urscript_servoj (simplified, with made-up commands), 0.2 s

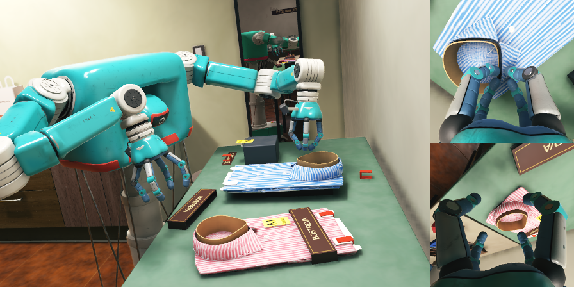R joints 49 61 -43 138 66 -99 45, 376 -240 981, 31 2 -95, 81 52 27, 84, tips 0 -49 123, 48 0 123, 0 48 123, -48 0 123. L joints 61 39 -43 81 -102 96 -112, 529 188 959, -3 -22 -97, -92 -38 11, 15, tips 0 14 123, 14 0 123, 0 -14 123, -21 0 125. Torso joints 472. Base. Camera 982 -824 1302, -59 77 -27, 81 57 -13
right: servoj([0.8634, 1.0724, -0.7560, 2.4032, 1.1441, -1.7213, 0.7917])
right: rq_move(86)
right: set_thumb([0.000, -0.049, 0.123])
right: set_index([0.048, 0.000, 0.123])
right: set_middle([0.000, 0.048, 0.123])
right: set_ring([-0.048, 0.000, 0.123])
left: servoj([1.0709, 0.6842, -0.7428, 1.4105, -1.7817, 1.6831, -1.9497])
left: rq_move(225)
left: set_thumb([0.000, 0.014, 0.123])
left: set_index([0.014, 0.000, 0.123])
left: set_middle([0.000, -0.014, 0.123])
left: set_ring([-0.021, 0.000, 0.125])
set_torso([0.472])
set_base([0.000, 0.000, 0.0000])

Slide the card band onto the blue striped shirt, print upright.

right: servoj([0.9078, 0.9757, -0.8313, 2.3649, 1.1670, -1.7572, 0.7302])
right: rq_move(76)
right: set_thumb([0.000, -0.051, 0.123])
right: set_index([0.051, 0.000, 0.123])
right: set_middle([0.000, 0.051, 0.123])
right: set_ring([-0.051, 0.000, 0.123])
left: servoj([0.9999, 0.7787, -0.7418, 1.7499, -1.8698, 1.6532, -1.7472])
left: rq_move(226)
left: set_ring([-0.015, 0.000, 0.124])
